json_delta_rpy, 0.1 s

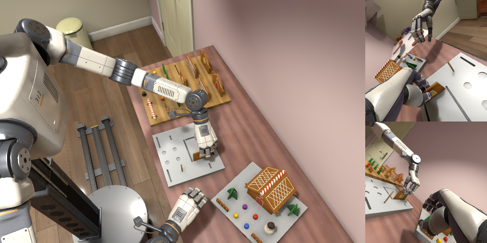R 489 -228 111, 46 49 -74, 52 53 67, 30, tips 15 24 124, 21 69 126, 4 69 125, -12 70 122, -27 72 109. L 565 -28 70, 0 -3 -100, -9 99 -3, 1, tips 16 -40 124, 22 -57 125, 5 -56 124, -10 -40 66, -22 -39 59. Base. Camera 463 -589 1070, 4 59 -81, 98 -16 -7

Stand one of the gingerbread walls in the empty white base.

{"left": {"position": {"x": 0.0, "y": -0.2, "z": 0.4}, "grip": 0.00, "thumb": {"thumb_x": -0.1, "thumb_y": 5.2, "thumb_z": 1.9}, "index": {"index_x": 0.3, "index_y": -2.4, "index_z": 1.0}, "middle": {"middle_x": -0.1, "middle_y": -1.8, "middle_z": 1.0}}}
